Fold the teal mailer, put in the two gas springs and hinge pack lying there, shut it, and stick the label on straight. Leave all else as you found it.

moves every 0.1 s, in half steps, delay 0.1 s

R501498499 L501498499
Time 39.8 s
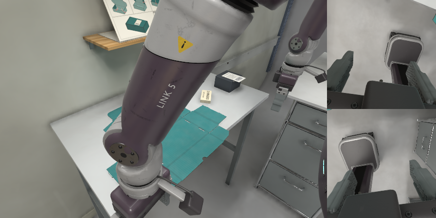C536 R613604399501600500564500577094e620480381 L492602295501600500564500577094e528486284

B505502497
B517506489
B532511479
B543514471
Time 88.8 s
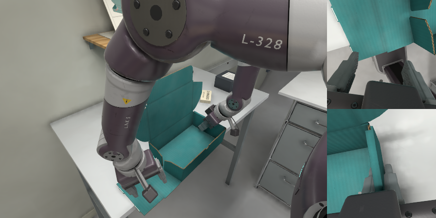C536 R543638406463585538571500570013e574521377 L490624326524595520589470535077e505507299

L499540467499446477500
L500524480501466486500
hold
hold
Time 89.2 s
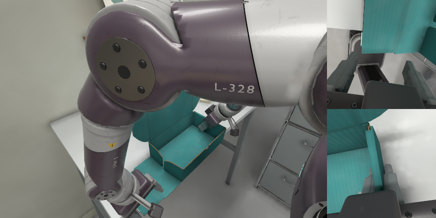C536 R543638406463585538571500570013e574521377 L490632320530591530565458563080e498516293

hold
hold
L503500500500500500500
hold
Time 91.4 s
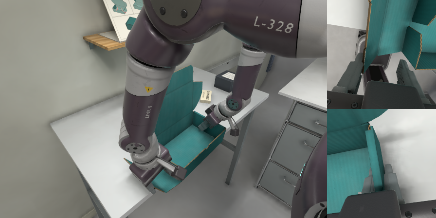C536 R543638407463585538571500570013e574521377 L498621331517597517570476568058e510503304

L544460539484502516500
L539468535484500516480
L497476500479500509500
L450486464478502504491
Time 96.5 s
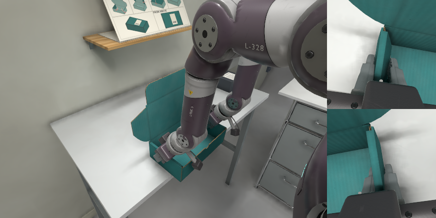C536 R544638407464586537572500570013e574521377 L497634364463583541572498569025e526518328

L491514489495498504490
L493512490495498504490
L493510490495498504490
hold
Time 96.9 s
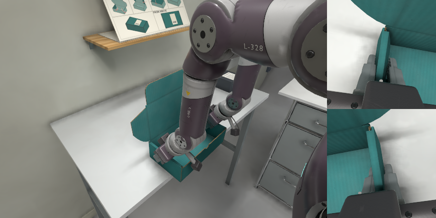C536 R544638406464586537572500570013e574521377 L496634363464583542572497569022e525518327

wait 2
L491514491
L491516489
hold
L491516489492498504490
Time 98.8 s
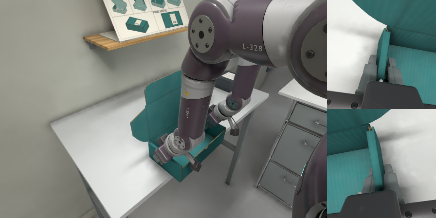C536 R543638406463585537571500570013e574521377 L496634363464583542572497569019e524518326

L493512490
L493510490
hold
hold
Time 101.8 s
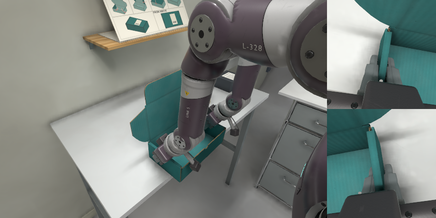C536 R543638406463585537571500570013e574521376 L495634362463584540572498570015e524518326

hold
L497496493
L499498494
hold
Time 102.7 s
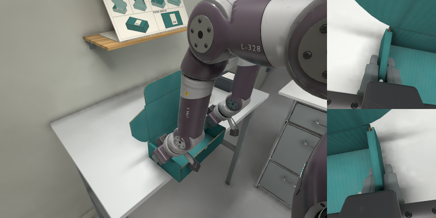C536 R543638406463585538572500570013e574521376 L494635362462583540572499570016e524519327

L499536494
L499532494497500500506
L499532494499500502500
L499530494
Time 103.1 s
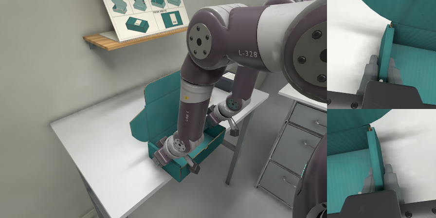C536 R543638406463585538572500570013e574521376 L495638362463584539572500570016e524521327

L498530496
hold
hold
L496516495502500504490
L496506495
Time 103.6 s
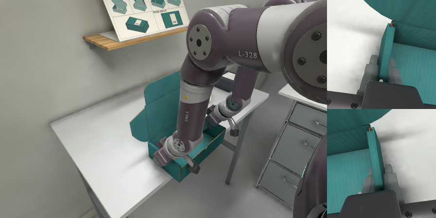C536 R543638406463585538572500570013e574521376 L495638362463585538572499570016e524521328

L496496495
L498490496
L498488496
hold
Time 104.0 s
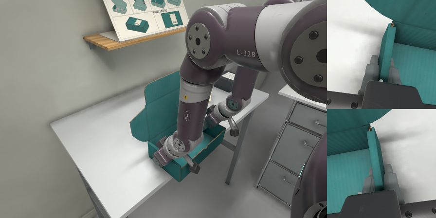C536 R543637406462584538571501570013e574521376 L495638362463585538571500570013e524521327

L500492497
L500490497
L498490499
hold
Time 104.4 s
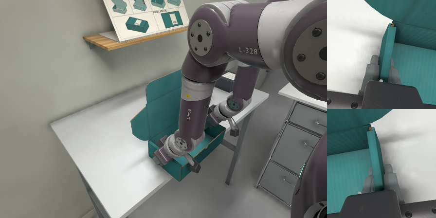C536 R543637406461584538571501570013e574521376 L495636361461584537571502570013e525520327

hold
hold
L500504500504502498506
L500512500
L501516498
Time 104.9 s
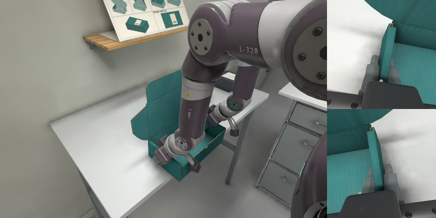C536 R543637406461584538571501570013e574521376 L495637362462584538571501570013e525520328

L501516498
L501518498502500504506
L501522498
L501524498
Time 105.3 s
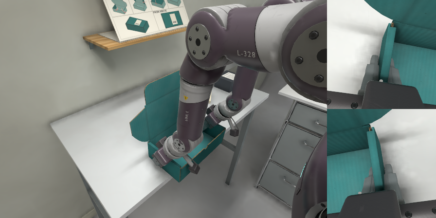C536 R543637406462584538571500570013e574521376 L494638362463585538571500570014e524521328

L500526497
hold
hold
hold
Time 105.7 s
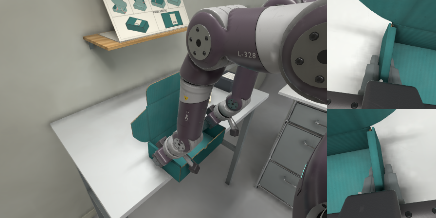C536 R543638406463585538572500570013e574521376 L495638362463585537572500570014e524522328

hold
R501500508503504502500 L498512506505504504504
R502498514503508502500 L495500514505508504500
L494498515
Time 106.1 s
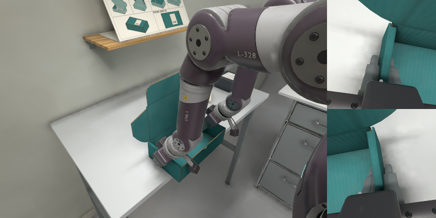C536 R543638406463585538572500570013e574521376 L495638362464585537572500570014e524521328

R503498510 L497498508504506505500
R502498504502504501500
hold
R502500504
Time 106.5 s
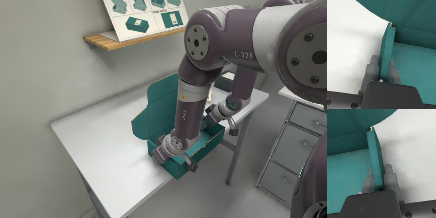C536 R543637408463584540573500568013e574521376 L494638364464585539574500568013e524522328

hold
hold
B503498500
B512490500
B524480500
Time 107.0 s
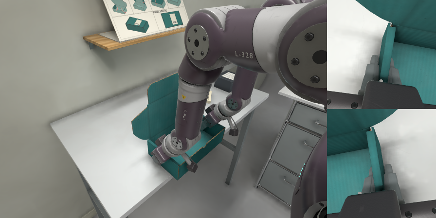C536 R543637408463584540574500568013e574521377 L494638364464584540574500568013e524522328

B535471500
B542467500
B544465500
B541467500
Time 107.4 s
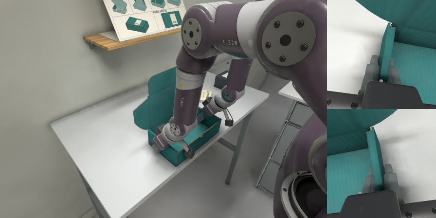C536 R542637428464585539574500568013e573520400 L493638384464585539574500567013e522521351

B533473500
B522483500
hold
hold
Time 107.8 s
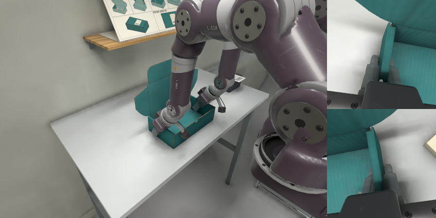C536 R542637444464585538574500568013e572520412 L492638400465585538574500567013e522521363

R498498496
L499502494503502502500
hold
hold
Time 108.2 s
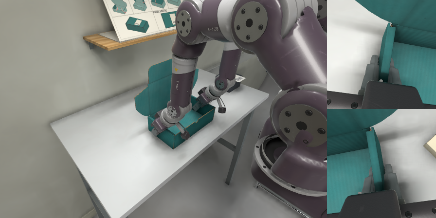C536 R541637442463584540574500568013e572521412 L492638399464584540574500567013e522521363

hold
hold
R501498498500500500500 L501498498500500500500
hold
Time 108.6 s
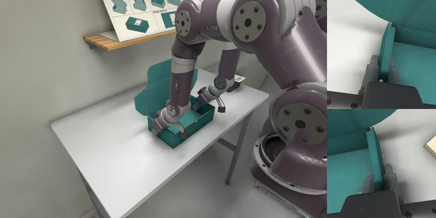C536 R541637443464585539574500568013e572520412 L492638399464585539574500567013e522521363

hold
hold
hold
R501498498500500500527 L501498498502500501527
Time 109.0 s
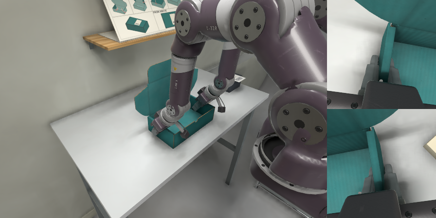C536 R541637443464585539574500568013e572520412 L492638400465585539574500567013e522521363

hold
L501500498500500500500
L501500498
R501496498 L501498498
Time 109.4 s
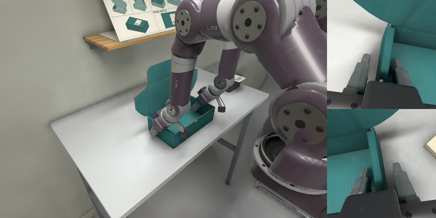C536 R541637443464585539574500568040e572520412 L492638400465585539574500567040e522521363

R503468492496498505500 L507470493505502496500
R504434484491494509500 L513434485508502489500
R510430480481496496500 L517430480495502479500
R515448476472498477500 L519448477474500474500
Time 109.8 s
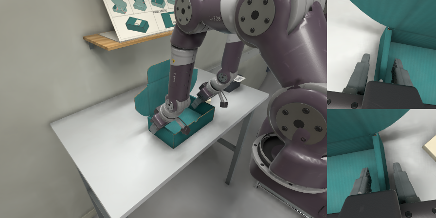C536 R542629441461586534572506569040e575514411 L494630398470586541574494567040e522515360

R513470482473500473500 L514470483469500478500
R509482491481500479500 L509480491476500482500
R507486500488500482500 L505488494482500487500
R508484496489500485500 L506488492485500489500
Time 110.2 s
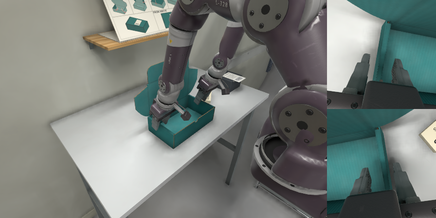C536 R545623439477596519573504568040e578504410 L496624395484596524574496568040e522505357

R507486487488500486500 L507486490485500489500
R506488485487498488500 L507484490485500489500
R511480485481498479500 L512478487476500482500
R519470484473500469500 L514470481466500475500
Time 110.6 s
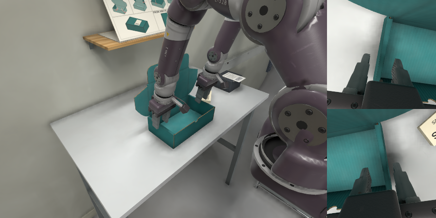C536 R546620437486598511573503569040e578502410 L497621393491599514573497568040e522503357

R531464488477500474500 L485466462472502480500
R543462494489500487500 L447468440
R551462495 L424478424
R552462493 L421490418
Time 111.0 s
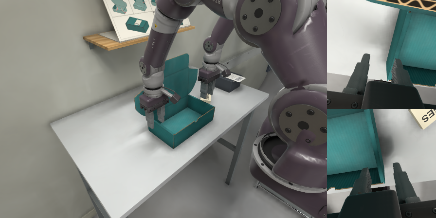C536 R553613435501600499573501568040e580498410 L491615385502600499574499568040e518501354

R537474497 L418500419
L416504422
R503498502 L414506424
L414506421
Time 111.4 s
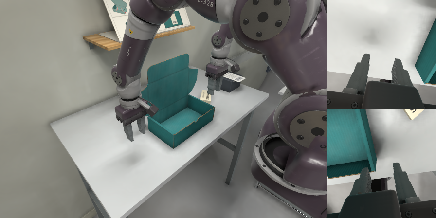C536 R559609434501600499573500568040e585493409 L474615368503600500574498568040e508501344

R501498498 L417504420
L420504420498500503500
L417502420
L417504420
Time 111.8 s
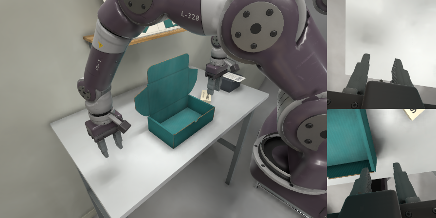C536 R558609434501600499573500568040e585493409 L457616352502600499574499568040e498505334

L417504423
L420504423
L444502445
L478500476
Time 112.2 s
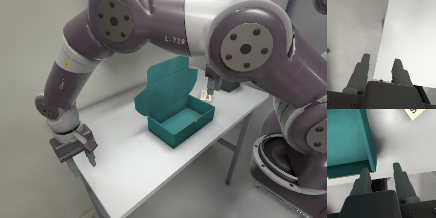C536 R558609435501600499573500568040e585493409 L440617336503600499574499568040e489512324

L498498496
hold
hold
hold
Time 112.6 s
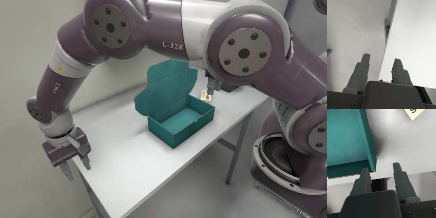C536 R558609435501600499573500568040e585493409 L439617335502600499574500568040e488513322

hold
L504498498
hold
hold
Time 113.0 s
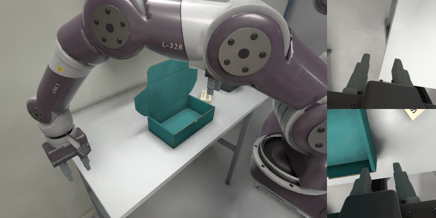C536 R558609434501600499573500568040e585493409 L439617335502600499574500568040e488513322

hold
B501499500
B506493500
B513483500
B521472500
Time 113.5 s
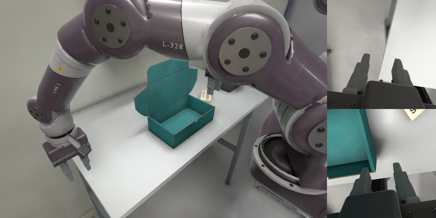C536 R558609435501600499573500568040e585493411 L439617335502600499574499568040e488513324

B529463500
B535457500
B538452500
B540448500
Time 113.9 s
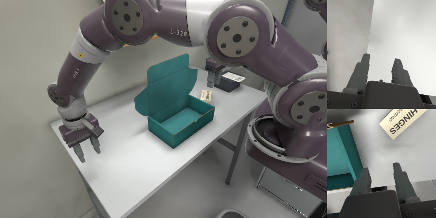C536 R563609457501600499573500568040e589493435 L443617357501600499574500568040e493513348

B541448501
B539450501
B536453500
B532459499
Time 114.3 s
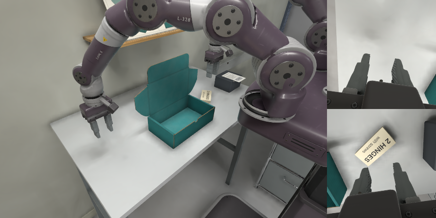C536 R566609480501600499573500568040e592493455 L447617380502600499574500568040e496513368

B526467500
B519477500
B511486500
hold
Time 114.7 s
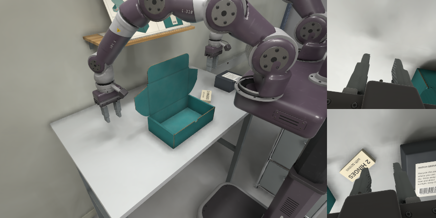C536 R570609499501600498573501568040e596493473 L450617399501600498574500568040e500513386

hold
hold
hold
hold
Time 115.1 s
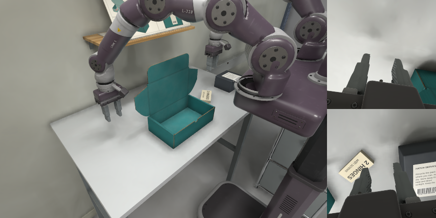C536 R570609499501600499573500568040e596493474 L450617399501600499574500568040e500513388

hold
hold
hold
hold
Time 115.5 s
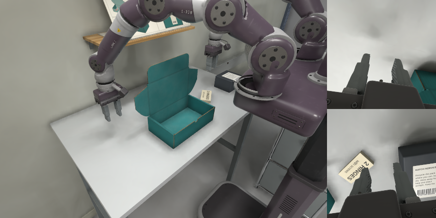C536 R570609500501600499573500568040e596493475 L450617400502600499574500568040e500513388

hold
R487508511493524503504
R473518520486546502508
R467524525483556503500
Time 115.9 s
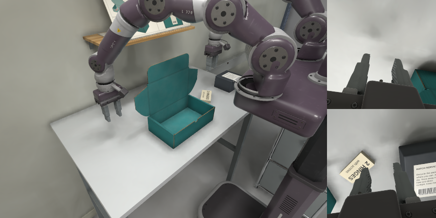C536 R569610500500600497577502564045e596494476 L450617400502600499574500568040e500513388

R467522525483558503503
R467520525482558504500
R465520524484556506500
R465520524485556504500
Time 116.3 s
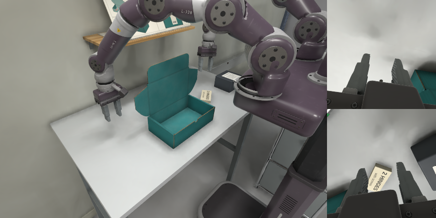C536 R561615506496599485596508527051e593503483 L450617400502600499574500568040e500513388

R464520526485558504500
R464522526484558506500
R466520527484556506503
R465520529482558504500
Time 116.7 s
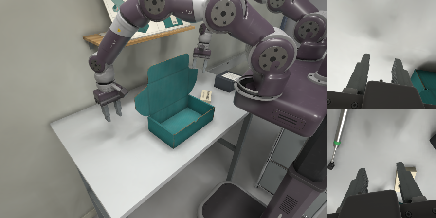C536 R553619511486597478598511485051e592513488 L450617400502600499574500568040e500513388

R465520529483558503500
R465520529485558504500
R465520529485558504500
R463520530484558506500
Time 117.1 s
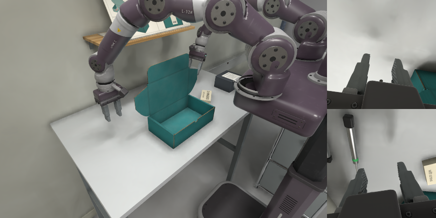C536 R544624518473593475580508440054e592525493 L450617400502600499574500568040e500513388

R463520530484558506500
R463520530485558504500
R467518528485554504500
R480512518490534503500
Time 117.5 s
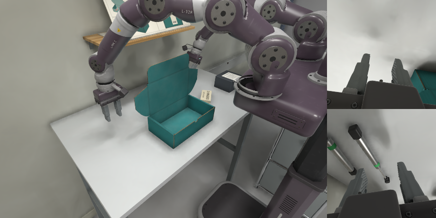C536 R537628524462590477553501415054e592532495 L450617400502600499574500568040e500513388

hold
R501498498502502501500
hold
hold
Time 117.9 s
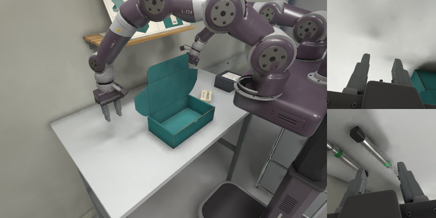C536 R534630526458588480540498408054e592535495 L450617400502600499574500568040e500513388

hold
hold
R504498501
hold
hold
